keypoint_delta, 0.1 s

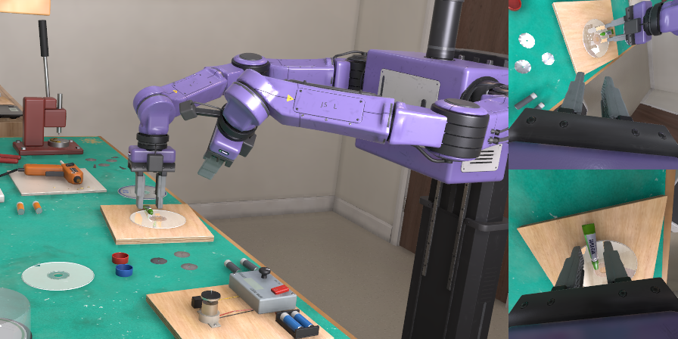R -186 468 1475, 2 100 -4, 94 0 33, 32. L -53 318 1270, -32 73 61, 16 -59 79, 28. Camera 503, 2 24 97, 100 -10 0

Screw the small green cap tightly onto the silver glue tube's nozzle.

R501464506 L500500500500500500500500500
